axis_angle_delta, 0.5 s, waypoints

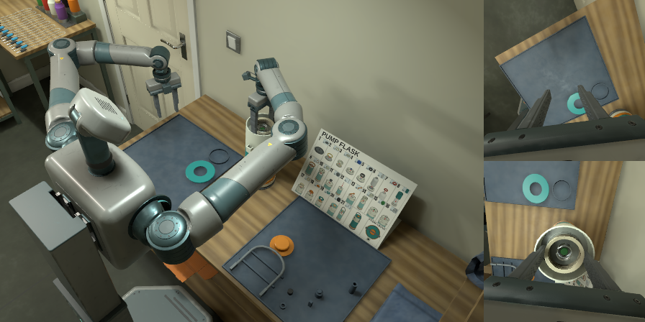R 705 6 312, 0 0 -100, 100 -3 0, 87. L 540 386 257, 0 0 -100, 95 -31 0, 64. Base. Camera -221 -744 1393, 50 46 -73, 69 -72 1

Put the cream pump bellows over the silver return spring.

right position: 0.0 0.0 -1.0; rotation: 0.99 -0.03 -0.15 0.1; gripper: 8.4
left position: 0.0 0.0 0.0; rotation: 0.99 -0.15 -0.04 0.1
base: 0.0 0.0 0.0
